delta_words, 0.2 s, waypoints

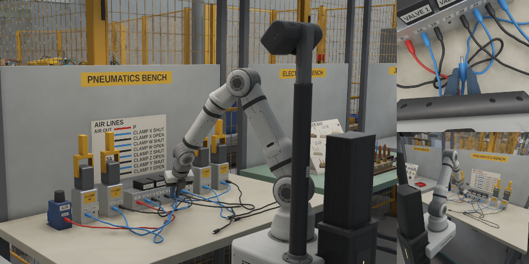R -94 550 1983, -19 85 49, 93 -1 38, 12. Base. Camera 633, 0 15 99, 100 0 0

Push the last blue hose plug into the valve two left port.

R left 8 down 1 away 30 ccw 10 close 12 B500500500
